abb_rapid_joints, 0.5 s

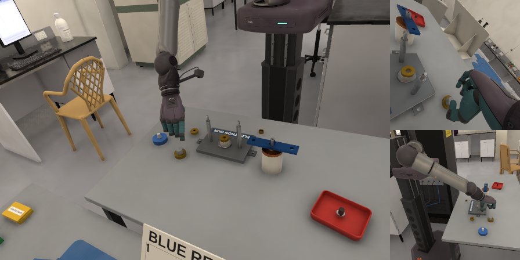R joints 57 85 52 90 -49 14 -43, 581 -61 76, 5 5 -100, 75 66 7, 20, tips 16 23 106, 17 72 108, 7 44 74, -10 40 66, -21 39 60. Torso joints 891. Base. Camera 1027 426 578, -58 -56 -60, -60 79 -15
MoveAbsJ [56.7,84.6,52.2,90.0,-49.0,14.3,-42.6], vmax, fine, tool0;
g_MoveTo 20.1;
Set_thumb [16.5,22.6,106.4];
Set_index [16.6,71.6,107.8];
Set_middle [6.6,43.6,74.1];
Set_ring [-9.7,40.0,66.0];
Set_little [-21.0,38.8,59.8];
Set_torso [890.8];
Set_base [0.0,0.0,0.0];

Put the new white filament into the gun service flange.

MoveAbsJ [68.3,95.1,60.9,76.4,-46.7,30.4,-61.5], vmax, fine, tool0;
g_MoveTo 20.2;
Set_thumb [16.7,22.1,106.1];
Set_index [16.1,71.5,107.7];
Set_middle [6.6,43.6,74.2];
Set_ring [-9.8,40.3,65.7];
Set_little [-21.2,39.3,59.4];
Set_base [-0.1,0.2,0.0];
